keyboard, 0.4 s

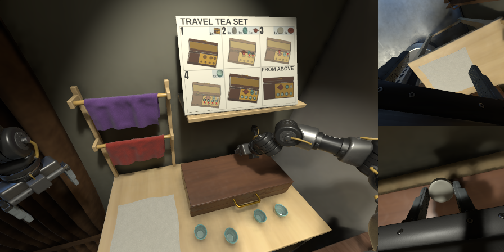R 274 532 524, -14 79 60, 97 0 23, 44. L -406 419 219, 0 100 0, 45 0 89, 110. Base. Head -14 35. Camera 680, 0 58 81, 100 0 0

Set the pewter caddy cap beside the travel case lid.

R> d62 r4 s55 k9 l2 x3
